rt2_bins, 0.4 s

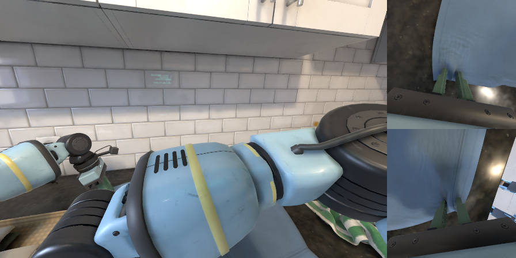R 378 82 926, 12 -17 -98, -78 -62 1, 21. L 673 308 927, 14 -31 -94, -91 -41 -1, 21. Base. Head 0 15. Camera 230 0 1285, 97 0 -26, 0 -100 0

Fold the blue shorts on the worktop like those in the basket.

0 131 130 128 130 128 128 232 125 126 128 128 127 128 231 128 128 128 128 128
